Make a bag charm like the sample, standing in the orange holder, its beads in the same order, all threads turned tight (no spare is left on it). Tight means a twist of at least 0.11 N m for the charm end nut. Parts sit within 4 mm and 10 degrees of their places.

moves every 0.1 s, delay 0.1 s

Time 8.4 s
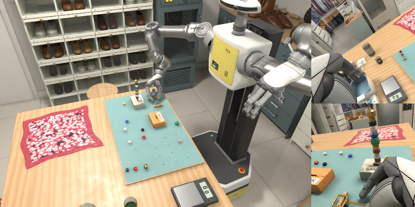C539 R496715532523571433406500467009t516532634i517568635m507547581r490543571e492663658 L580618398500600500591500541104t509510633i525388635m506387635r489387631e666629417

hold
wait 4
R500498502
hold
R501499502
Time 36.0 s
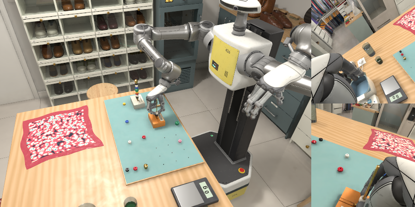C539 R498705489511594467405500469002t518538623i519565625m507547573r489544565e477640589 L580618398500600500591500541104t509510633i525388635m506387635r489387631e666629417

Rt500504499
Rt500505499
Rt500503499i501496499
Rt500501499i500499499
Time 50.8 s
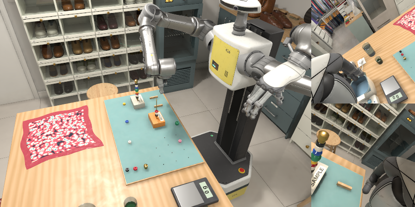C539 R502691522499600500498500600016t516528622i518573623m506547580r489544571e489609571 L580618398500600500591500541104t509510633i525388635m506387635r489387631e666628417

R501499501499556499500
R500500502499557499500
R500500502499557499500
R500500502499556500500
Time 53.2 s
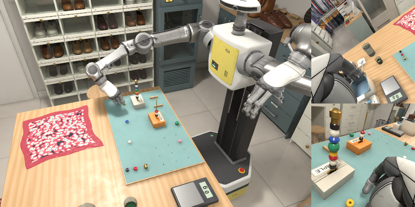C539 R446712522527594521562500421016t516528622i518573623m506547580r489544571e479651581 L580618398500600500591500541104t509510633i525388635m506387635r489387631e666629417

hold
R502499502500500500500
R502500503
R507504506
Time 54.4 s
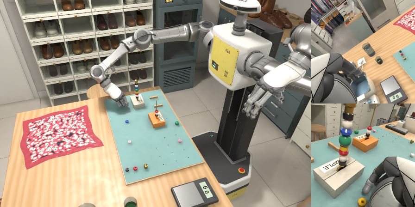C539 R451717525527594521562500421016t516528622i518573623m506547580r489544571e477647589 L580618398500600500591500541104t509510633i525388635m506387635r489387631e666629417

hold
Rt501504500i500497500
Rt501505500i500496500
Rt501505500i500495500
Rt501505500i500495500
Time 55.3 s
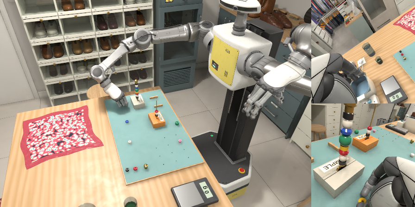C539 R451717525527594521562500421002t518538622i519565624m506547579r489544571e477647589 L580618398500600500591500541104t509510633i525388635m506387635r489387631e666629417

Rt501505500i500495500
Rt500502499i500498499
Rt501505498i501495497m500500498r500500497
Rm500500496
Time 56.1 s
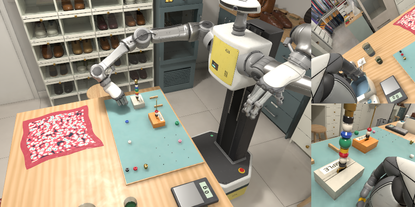C539 R451715525527594521562500421000t518539623i519564624m506547575r489544567e477646589 L580618398500600500591500541104t509510633i525388635m506387635r489387631e666629417

R512477491500503500500m500500497r500501497
R521475483500505500500m500500497r500501497
R529474476500506500500
R533473474499508500500m500501498r500501498
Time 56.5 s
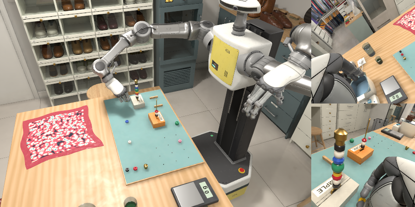C539 R457706519528594520558501418000t518539623i519564624m507547571r489545563e477638592 L580618398500600500591500541104t509510633i525388635m506387635r489387631e666629417

R534472473499508500500
R533472473499508499500
R533472472499508499500
R533473472500508499500e506476493
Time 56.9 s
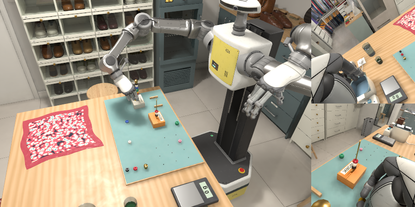C539 R471695507530594517548500412000t518539623i519564624m507548570r489545562e478627593 L580618398500600500591500541104t509510633i525388635m506387635r489387631e666629417

R534473472500508500500
R534473473499508500500
R533473473499508500500
R532473474499508500500
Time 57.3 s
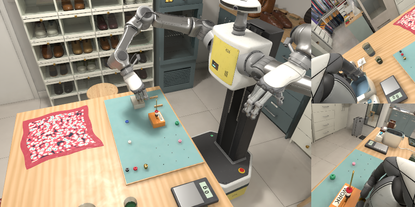C539 R485684495532594513538500408000t518539623i519564624m507548570r489545562e480617591 L581618397500600500591500541104t509510633i525388635m506387635r489387631e666629417

R525479480499507500500
R513489491
hold
hold
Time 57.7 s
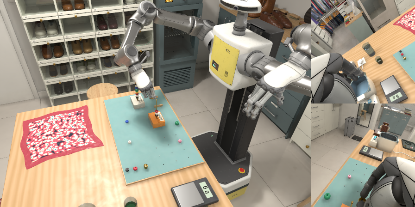C539 R493677488532594511531500405000t518539623i519564624m507548570r489545562e483610588 L581618397500600500591500541104t509510633i525388635m506387635r489387631e666629417

hold
hold
R506499502
R510500503
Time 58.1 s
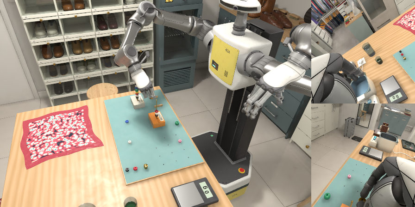C539 R493677488533594510531500405000t518539623i519564624m507548570r489545562e483610588 L580618398500600500591500541104t509510633i525388635m506387635r489387631e666629417

R512501504
R511501504
R507502503
R503503502
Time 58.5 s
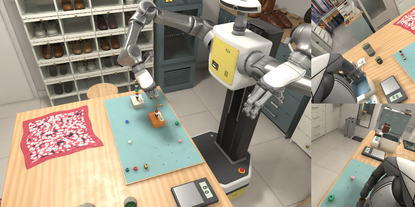C539 R497678489532594510531500405000t518539623i519564624m507548570r489545562e483609589 L580618398500600500591500541104t509510633i525388635m506387635r489387631e666629417

R501504501
R500503501
R500503502
R501503502
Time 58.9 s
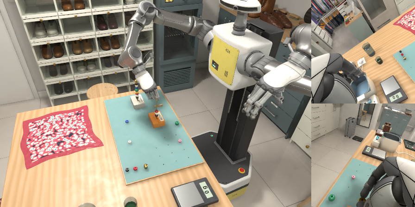C539 R498680489533594511531500405000t518539623i519564624m507548570r489545562e483610589 L580618398500600500591500541104t509510633i525388635m506387635r489387631e666629417

Rt500507497
Rt500507497
Rt500507498
Rt500506498
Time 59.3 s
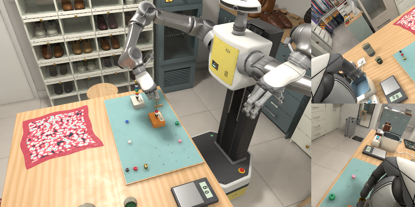C539 R498681489533594510531500405000t518539623i519564624m507548570r489545562e483610589 L580618398500600500591500541104t509510633i525388635m506387635r489387631e666629417

R500502501t500506498
R500515501t500507497
R500530502t500507497
R500535502t500507497
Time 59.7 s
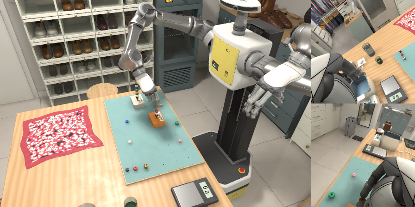C539 R498685489533594511531500405000t518539623i519564624m507548570r489545562e482612588 L581618398500600500591500541104t509510633i525388635m506387635r489387631e666629417

R500531502500500500500t500506498
R500522502t500506498
R500513502t500506498
R501505501t500507498
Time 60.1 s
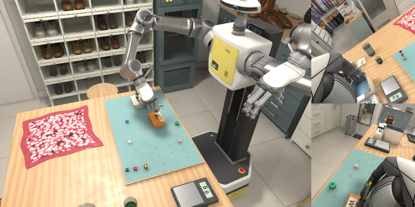C539 R497697489533594511531500405000t518539623i519564624m507548570r489545562e480620587 L580618398500600500591500541104t509510633i525388635m506387635r489387631e666629417

Rt500507498
Rt500507497
Rt500507497
Rt500505498i501495498
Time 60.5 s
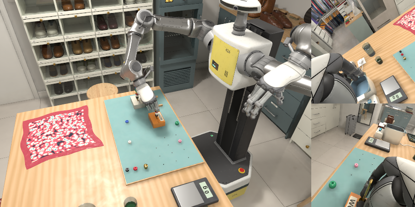C539 R497698489533594511531500405000t518540623i519564624m507548570r489545562e480621587 L580618398500600500591500541104t509510633i525388635m506387635r489387631e666629417

Rt500502499i500498499
Rt500499500i500501500
hold
Rt500498500
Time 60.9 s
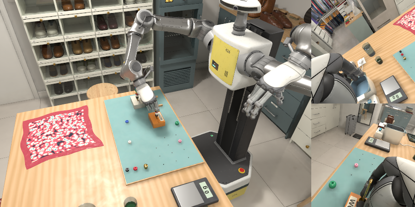C539 R497698489533594511531500405001t518539623i519564624m507548570r489545562e480621587 L580618398500600500591500541104t509510633i525388635m506387635r489387631e666629417

Rt500496500i500502500m500499502r500499502
Rt499494500i499505500m500499506r500499505
Rt499492499i499508499m500499508r500499506
Rt499491499i499510499r500499506
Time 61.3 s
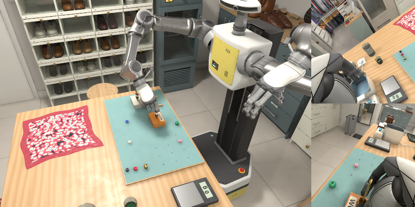C539 R497698489533594511531500405007t517534623i518568624m507547574r489544565e480621587 L580618398500600500591500541104t509510633i525388635m506387635r489387631e666629417

Rt499492499i499507499m500499504r500499505
Rt499495500m500500503
hold
R499498501
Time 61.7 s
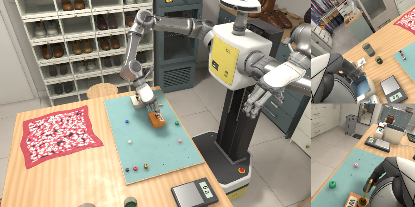C539 R497698489533594511531500405019t516526622i517576623m507546579r489543571e480621587 L580618398500600500591500541104t509510633i525388635m506387635r489387631e666629417

R491496499
R484492496
R485482495500502500500
R492470495500504501500
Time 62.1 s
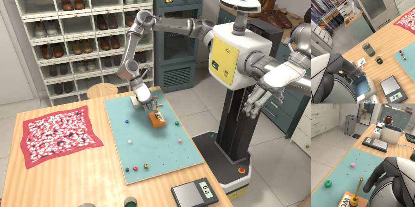C539 R493695488533594511531500405020t516525622i517576623m507547580r489543571e480621586 L580618398500600500591500541104t509510633i525388635m506387635r489387631e666629417

R503457498500507502500
R515449500500508503500
R525449500500509503500
R534456499500510503500
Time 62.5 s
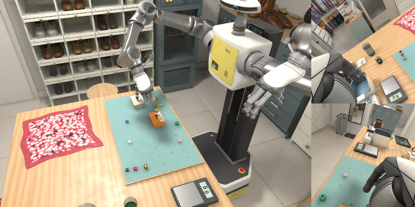C539 R495678486531595508521501402020t516525622i517576623m507547580r489543571e483609588 L580618398500600500591500541104t509510633i525388635m506387635r489387631e666629417

R543473499499511503500
R549492499499510502500
R543517499500510502500
R530537500500511503500
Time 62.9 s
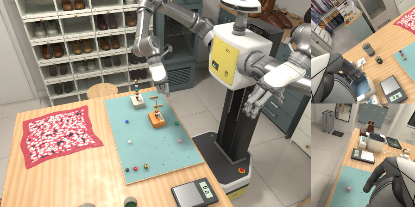C539 R513670485528596502506501400020t516525622i517576623m507547580r489543571e491592590 L581618398500600500591500541104t509510633i525388635m506387635r489387631e666629417

R515549501500510503500
R506554502499509502500
R502556502499509502500
R501556502499509503500
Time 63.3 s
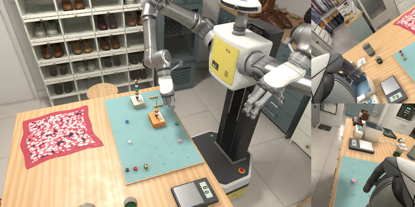C539 R519690485525597499492501400020t516525622i517576623m507547580r489543571e493592582 L580618398500600500591500541104t509510633i525388635m506387635r489387631e666628417

R501553502500509503500e496525475
R501547502500508503500e493529480
R500530503e495521488
Re498509494
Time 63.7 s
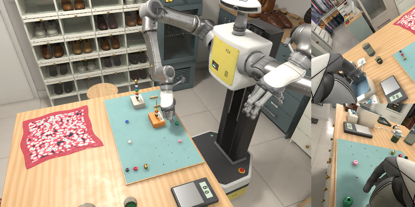C539 R519711485521598496480501402020t516525622i517576623m507547580r489543571e491602573 L581618397500600500591500541104t509510633i525388635m506387635r489387631e666629417

R501501501
hold
R502500501
R506502499500501500500
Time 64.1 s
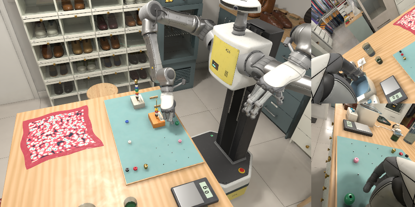C539 R519713485521598496480500402020t516525622i517576623m507547580r489543571e491604571 L580618398500600500591500541104t509510633i525388635m506387635r489387631e666629417

R512506497
R514509496
R512509497
R507508499e498511495
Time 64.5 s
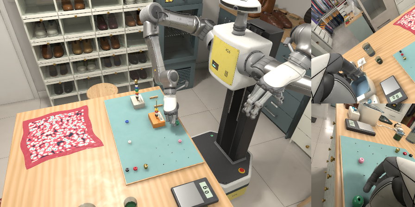C539 R523716483521598496479500402020t516525622i517576623m507547580r489543571e492605568 L580618398500600500591500541104t509510633i525388635m506387635r489387631e666628417

R503507501e496512498
R501504502e497508499
R501501501e499504499
Re500502499
